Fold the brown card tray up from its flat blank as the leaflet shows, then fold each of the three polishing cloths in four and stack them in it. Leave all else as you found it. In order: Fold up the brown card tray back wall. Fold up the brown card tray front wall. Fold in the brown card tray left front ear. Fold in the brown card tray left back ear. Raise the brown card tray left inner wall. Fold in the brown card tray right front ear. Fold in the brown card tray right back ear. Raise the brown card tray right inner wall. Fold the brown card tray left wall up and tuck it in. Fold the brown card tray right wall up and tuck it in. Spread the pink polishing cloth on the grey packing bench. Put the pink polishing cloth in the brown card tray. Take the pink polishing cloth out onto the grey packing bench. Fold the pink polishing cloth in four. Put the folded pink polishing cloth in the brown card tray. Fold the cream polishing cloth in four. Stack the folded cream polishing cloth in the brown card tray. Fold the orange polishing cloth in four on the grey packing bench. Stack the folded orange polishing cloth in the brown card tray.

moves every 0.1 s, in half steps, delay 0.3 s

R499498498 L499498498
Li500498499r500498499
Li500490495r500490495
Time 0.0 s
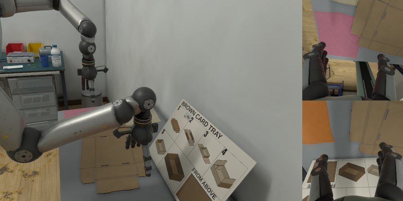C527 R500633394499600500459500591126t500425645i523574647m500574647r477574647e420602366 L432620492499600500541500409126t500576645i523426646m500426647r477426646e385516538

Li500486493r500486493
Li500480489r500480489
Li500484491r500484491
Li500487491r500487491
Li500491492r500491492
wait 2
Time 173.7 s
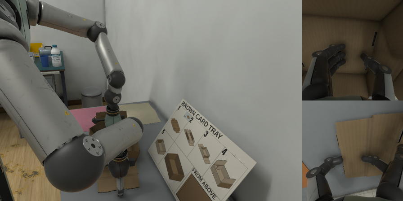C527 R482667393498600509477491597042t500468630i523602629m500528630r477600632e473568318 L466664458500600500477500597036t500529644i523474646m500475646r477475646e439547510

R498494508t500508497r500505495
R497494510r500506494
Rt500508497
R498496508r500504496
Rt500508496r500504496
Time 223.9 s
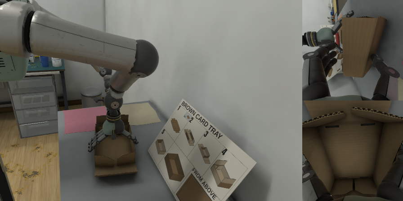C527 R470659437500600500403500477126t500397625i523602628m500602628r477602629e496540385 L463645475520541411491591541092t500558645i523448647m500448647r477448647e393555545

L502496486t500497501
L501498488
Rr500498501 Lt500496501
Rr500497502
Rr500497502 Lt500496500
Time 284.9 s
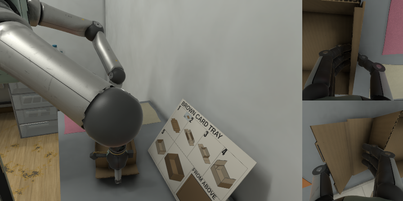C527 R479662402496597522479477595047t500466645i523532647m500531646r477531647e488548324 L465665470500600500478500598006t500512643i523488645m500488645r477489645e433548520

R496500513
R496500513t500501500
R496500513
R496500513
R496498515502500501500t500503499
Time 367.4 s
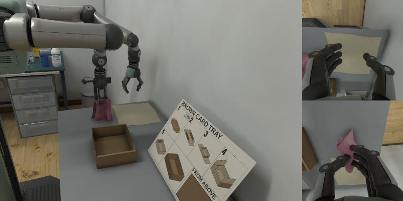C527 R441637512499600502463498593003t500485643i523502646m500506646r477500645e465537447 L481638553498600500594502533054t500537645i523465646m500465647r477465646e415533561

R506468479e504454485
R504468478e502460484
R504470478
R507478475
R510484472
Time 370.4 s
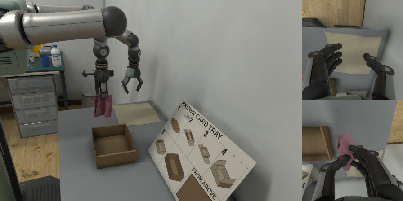C527 R447623496499600502463498593002t500486644i523499645m500506647r477498645e469524430 L481638553498600500594502533054t500537645i523465646m500465647r477465646e415533561

hold
Rt500505498i500498499m500493498r500498500
hold
hold
hold
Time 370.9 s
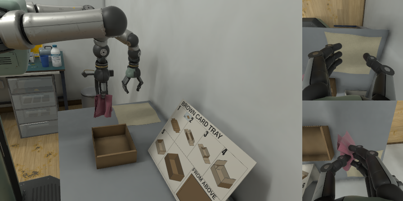C527 R447623496499600502463498593002t500487644i523499645m500506647r477498646e469524430 L481638553498600500594502533054t500537645i523465646m500465647r477465646e415533561

Rt500506498r500499499
hold
hold
hold
hold
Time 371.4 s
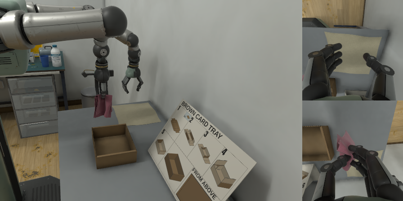C527 R447623496499600502463498593002t500487644i523499645m500506648r477497645e469524430 L481638553498600500594502533054t500537645i523465646m500465647r477465646e415533561

hold
hold
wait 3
R507508483500504500500
R515516469500506500500
R518520464500506500500
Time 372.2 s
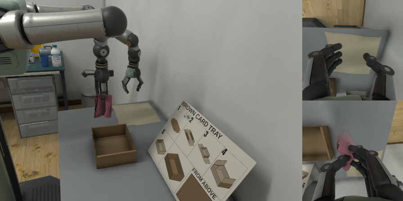C527 R447623496499600502463498593002t500487644i523499645m500506648r477497645e469524430 L481638553498600500594502533054t500537645i523465646m500465647r477465646e415533561

R518518464500506500500
R516518463501506498500
R516520463501506498500
R515520463500504500500e503508466
R512516464502502501500e501508465
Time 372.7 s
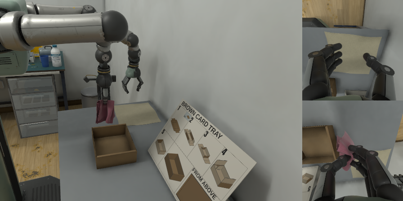C527 R452628487500600502468498595002t500487644i523499645m500506648r477497645e471527421 L481638553498600500594502533054t500537645i523465646m500465647r477465646e415533561

R510516463e502508461
R508516463502500501500
R508516463
R510518463502500501500
R511518461
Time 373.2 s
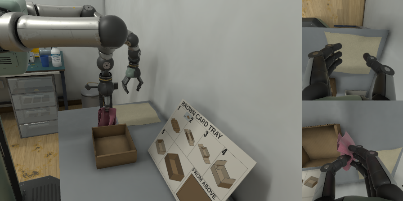C527 R456633476499600503470497595002t500487644i523499645m500506648r477497645e471529411 L481638553498600500594502533054t500537645i523465646m500465647r477465646e415532561

R512518458504500501500
R512520456504500501500
R510520455504500501500
R508518463504500501500
R508516471504500501500
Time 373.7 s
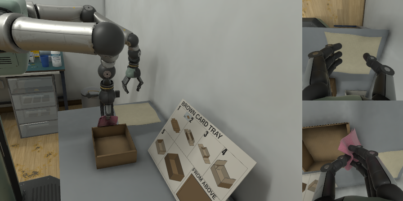C527 R459639465498600506470494595002t500487644i523499645m500506648r477497645e470533397 L481638553498600500594502533054t500537645i523465646m500465647r477465646e415532561

R507516475504500501500e493506473
R507518475
R507516475502500501500
R505518474504500501500
R507520473
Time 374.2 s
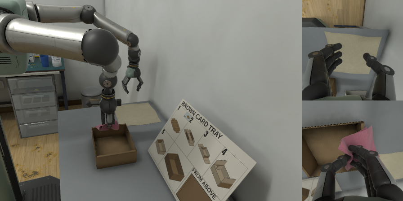C527 R461644458497600509470491595002t500487644i523499645m500506648r477497645e468535387 L481638553498600500594502533054t500537645i523465646m500465647r477465646e415532561

R509524469504500501500
R509526469506500502500
R507526469
R506524471502500499500
R507522473
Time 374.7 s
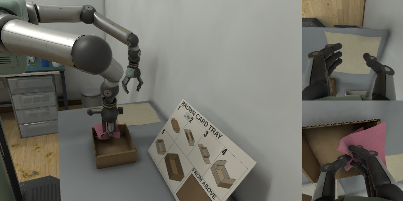C527 R464651449496599513470486594002t500487644i523499645m500506648r477497645e464539378 L481638553498600500594502533054t500537645i523465646m500465647r477465646e415532561

R507520475
R506520477
R504518478
R504516478
R503516480
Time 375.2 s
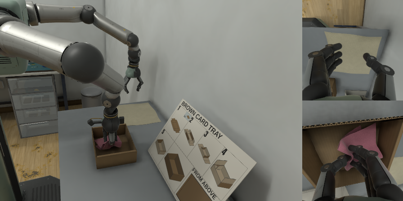C527 R466657442496599514470486594002t500487644i523499645m500506648r477497645e461542372 L481638553498600500594502533054t500537645i523465646m500465647r477465646e415532561

R503514482e493516490
R501508490e494516492
hold
hold
hold
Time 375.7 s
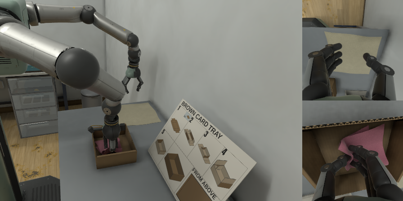C527 R468661438496599514470486594002t500487644i523499645m500506648r477497645e459545368 L481638553498600500594502533054t500537645i523465646m500465647r477465646e415533561

hold
R498498499
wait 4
R499498504
hold
R497498503
hold
hold
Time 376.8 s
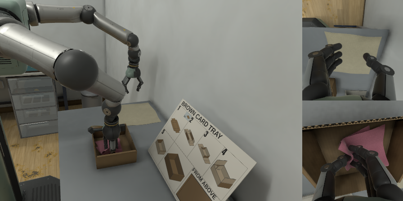C527 R468661438496599514470486594002t500487644i523499645m500506648r477497645e459545369 L481638553498600500594502533054t500537645i523465646m500465647r477465646e415533561

hold
Rt500504498i500501500m500494497r500501500
R498498499t500499499i500509501m500502498r500510501
Rt500493500i500517501m500511499r500520502
Rt500491501i500517501m500514499r500517501
Ri500515501m500513500r500516501
Rm500507500
hold
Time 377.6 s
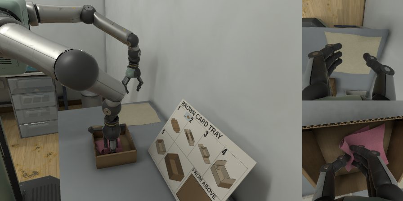C527 R468661438496599514470486594013t500483644i523511646m500513646r477511646e459545369 L481638553498600500594502533054t500537645i523465646m500465647r477465646e415532561

hold
hold
hold
hold
hold
R498498499t500497500i500503500m500503500r500503500
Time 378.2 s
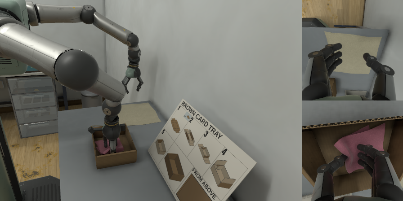C527 R468661438496599514470486594025t500478645i523520647m500520646r477520647e459545369 L481638553498600500594502533054t500537645i523465646m500465647r477465646e415532561

R498496499496500499500t500493500i500507500m500507500r500507500
R498494499494500498500t500490500i500510500m500510500r500510500
R498492501494500498500
R498492499492500498500
R498494499492500498500
R498486499492500498500t500498500i500502500m500502500r500502500
R498472499492500498500t500497500i500503500m500503500r500503500
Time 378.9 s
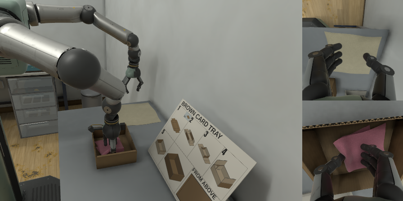C527 R468660437497600509470490595043t500469645i523530647m500530647r477530647e460544371 L481638553498600500594502533054t500537645i523465646m500465647r477465646e415532561

R499462498492500498500
R499458498490500497500
R497456503492500498500
R494452513
R493448517e508472517
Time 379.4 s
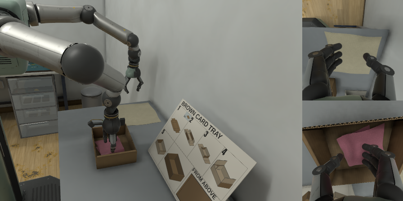C527 R468651437500600501470499595049t500466645i523533647m500533647r477533647e462541373 L481638553498600500594502533054t500537645i523465646m500465647r477465646e415532561

R491446516
R492458514
hold
R498494501
hold
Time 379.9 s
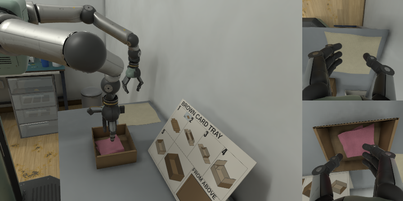C527 R467640440500600501470499595050t500466645i523533647m500533647r477533647e463534374 L481638553498600500594502533054t500537645i523465646m500465647r477465646e415532561

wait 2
Rt500498501i500504501m500502501r500504501
Rt500488503i500516501m500512503r500516501
Rt500477504i500542498m500526503r500542498
R498498501t500467501i500558487m500535500r500558487
Rt500469498i500553482m500530497r500547487
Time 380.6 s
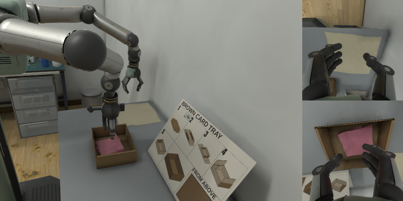C527 R467640440500600501470499595052t500465646i523535647m500534647r477535647e463534375 L481638553498600500594502533054t500537645i523465646m500465647r477465646e415532561

Ri500533483r500529486
Rt500487496r500515489
Ri500505495r500506495
Rr500508493
Ri500499500r500506495
